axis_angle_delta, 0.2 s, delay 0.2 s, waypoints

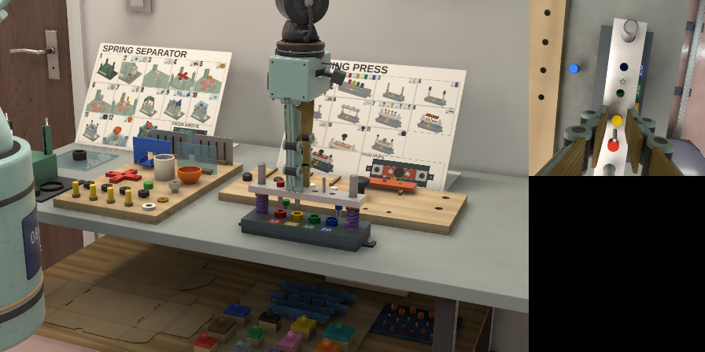R 639 43 118, 0 0 -100, -52 -85 0, 26. Base. Camera 387 -1381 579, 12 94 -30, 99 -13 0

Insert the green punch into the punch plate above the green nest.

position: 0.0 0.3 2.5; rotation: -0.11 -0.11 0.99 0.6
base: 0.0 0.0 0.0
